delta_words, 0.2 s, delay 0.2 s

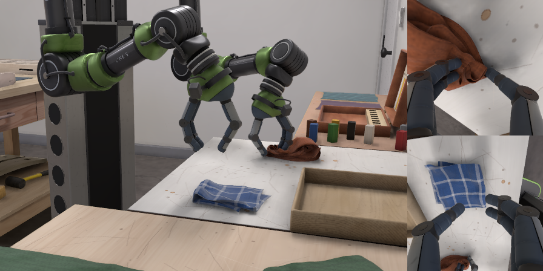R 15 232 914, 0 100 0, -95 0 30, 32, tips 0 -25 146, 12 24 147, -12 24 147. L 182 316 1203, 14 99 6, -91 15 -39, 39, tips 0 25 145, 12 -29 147, -12 -33 146. Base. Camera 1160, 0 23 97, 100 -1 0

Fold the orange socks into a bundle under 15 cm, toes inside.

R right 0 tipaway 0t500499500i500500500m500500500 L right 2 down 4 away 2 tipaway 0 close 10t500493500i500507500m500499501 B500500500
